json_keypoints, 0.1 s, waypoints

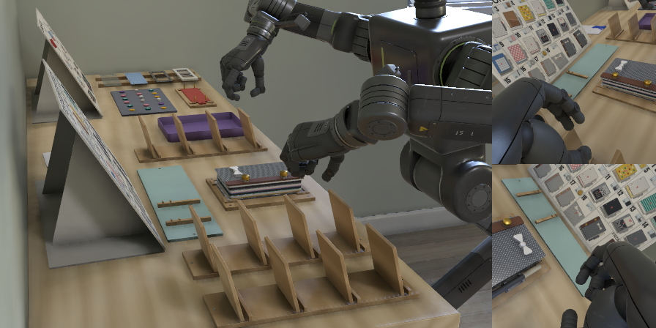R 401 -140 152, 0 0 -100, 91 42 0, 19, tips 17 23 106, 17 71 108, 6 44 74, -10 40 66, -22 39 59. L 402 267 131, -19 -45 -87, -77 62 -16, 26, tips 15 -26 124, 24 -67 125, 6 -67 125, -10 -40 66, -21 -39 60. Base. Camera 825 1295 531, -27 -90 -33, -96 29 0
{"right": {"points": [400.9, -140.6, 272.1, 383.1, -148.6, 152.1, 418.7, -132.3, 152.1], "thumb": [16.6, 22.9, 106.2], "index": [16.9, 70.6, 107.6], "middle": [6.2, 43.6, 74.1], "ring": [-9.9, 40.3, 65.7], "little": [-21.7, 38.9, 59.5]}, "left": {"points": [424.4, 321.9, 235.5, 384.1, 281.7, 127.4, 419.4, 253.0, 134.7], "thumb": [14.9, -25.9, 124.3], "index": [24.1, -66.8, 125.1], "middle": [5.7, -67.1, 124.8], "ring": [-9.8, -40.1, 65.9], "little": [-21.4, -39.0, 59.5]}, "base": [0.0, 0.0, 0.000]}

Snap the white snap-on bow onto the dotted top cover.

{"done": true}
